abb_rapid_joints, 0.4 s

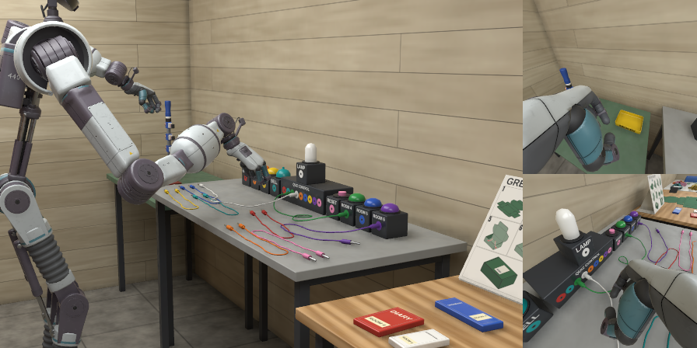R joints 37 29 -27 106 9 -94 110, 728 -241 98, 37 36 -86, 32 -92 -25, 10, tips 24 37 133, 26 80 135, 9 54 93. L joints 30 104 -35 121 50 -35 102, 586 526 302, 31 -35 -88, -76 -65 0, 10, tips 25 -36 133, 26 -80 136, 8 -54 93. Torso joints 539. Base. Camera -347 -2400 553, 44 88 -17, 89 -45 -1
T_ROB_R: MoveAbsJ [36.8,29.2,-26.9,105.6,9.2,-93.6,110.2], vmax, fine, tool0;
T_ROB_R: g_MoveTo 10.1;
T_ROB_R: Set_thumb [24.1,36.6,133.0];
T_ROB_R: Set_index [26.0,79.9,135.1];
T_ROB_R: Set_middle [8.7,54.1,92.9];
T_ROB_L: MoveAbsJ [29.8,104.0,-34.8,121.2,50.4,-35.4,102.5], vmax, fine, tool0;
T_ROB_L: g_MoveTo 10.1;
T_ROB_L: Set_thumb [24.5,-36.5,132.8];
T_ROB_L: Set_index [25.9,-79.8,135.7];
T_ROB_L: Set_middle [8.0,-54.2,92.7];
Set_torso [539.5];
Set_base [0.0,0.0,0.0];

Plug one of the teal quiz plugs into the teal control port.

T_ROB_R: MoveAbsJ [34.9,33.2,-30.7,113.6,12.8,-88.6,101.1], vmax, fine, tool0;
T_ROB_R: g_MoveTo 10.3;
T_ROB_R: Set_thumb [24.0,36.1,133.2];
T_ROB_R: Set_index [25.5,80.2,134.9];
T_ROB_R: Set_middle [8.0,54.0,92.3];
T_ROB_L: MoveAbsJ [29.9,104.1,-34.7,121.2,50.5,-35.3,102.5], vmax, fine, tool0;
T_ROB_L: Set_thumb [24.5,-36.4,132.8];
T_ROB_L: Set_index [25.5,-80.0,135.8];
T_ROB_L: Set_middle [8.0,-54.2,92.6];
Set_base [0.0,0.1,0.0];
